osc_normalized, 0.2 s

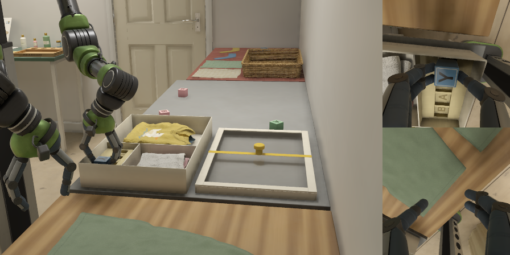R 441 -573 164, 0 0 -100, -68 -73 0, 65, tips 0 -41 145, 12 40 147, -12 40 147. L 387 -189 71, 0 0 -100, -100 -4 0, 33, tips 0 25 145, 12 -25 146, -12 -25 146. Base. Camera 908 -1271 560, -22 92 -32, 97 22 -3

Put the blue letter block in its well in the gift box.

[0.000, 0.000, 0.000, 0.000, 0.000, 0.000, -0.03, 0.000, 0.000, 0.000, 0.000, 0.000, 0.000, 0.000, 0.000, 0.000, 0.001, 0.000, -0.007, 0.000, 0.000, 0.000, 0.72, 0.000, 0.000, 0.000, 0.000, 0.000, 0.000, 0.000, 0.000, 0.000, 0.000, 0.000, 0.000]
